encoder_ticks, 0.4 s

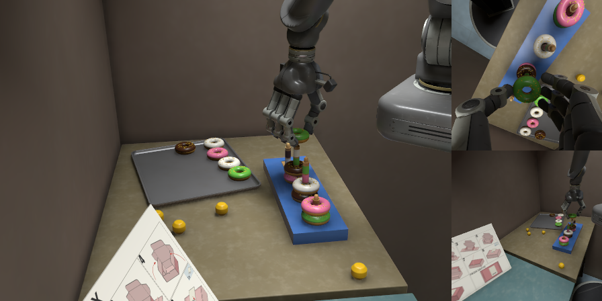R joints -94 30 -77 143 -119 -43 97, 362 125 165, 5 -1 -100, 31 95 0, 54, tips 0 -39 175, 30 36 178, 0 38 179, -30 36 178. Torso joints 809. Camera -207 1144 629, 56 -72 -40, -80 -60 -3
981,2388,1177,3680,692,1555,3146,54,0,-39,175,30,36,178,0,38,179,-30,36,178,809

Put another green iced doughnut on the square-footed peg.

1105,2428,1326,3684,791,1621,3036,39,0,-36,175,30,36,178,0,35,178,-30,36,178,809
